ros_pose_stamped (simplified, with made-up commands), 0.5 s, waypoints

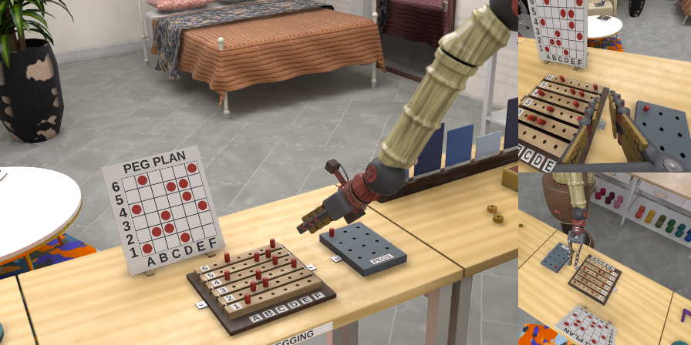R 616 351 109, 73 14 -67, 18 -98 -1, 18. Camera -404 1189 851, 75 -52 -41, -59 -81 -5
pose: {position: {x: 0.6164, y: 0.3506, z: 0.1089}, orientation: {x: -0.909, y: -0.082, z: -0.406, w: 0.041}}
gripper: {position: 0.0180}

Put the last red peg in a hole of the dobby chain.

pose: {position: {x: 0.6456, y: 0.2485, z: 0.0904}, orientation: {x: -0.913, y: -0.009, z: -0.407, w: 0.007}}
